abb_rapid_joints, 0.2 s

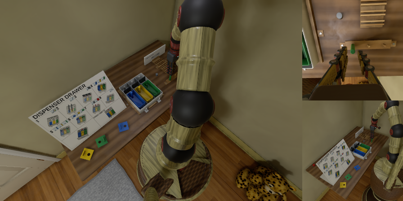R joints 46 16 27 93 0 44 -47, 424 -403 113, -1 1 -100, 2 -100 -1, 28. Torso joints 206. Base. Camera 25 143 861, 36 -32 -87, -66 -75 0
MoveAbsJ [45.7,16.5,27.4,92.8,0.0,43.7,-46.6], vmax, fine, tool0;
g_MoveTo 27.8;
Set_torso [206.3];
Set_base [0.0,0.0,0.0];

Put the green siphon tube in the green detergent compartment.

MoveAbsJ [45.8,17.5,28.5,92.8,0.0,41.5,-46.7], vmax, fine, tool0;
Set_base [0.1,0.1,0.0];
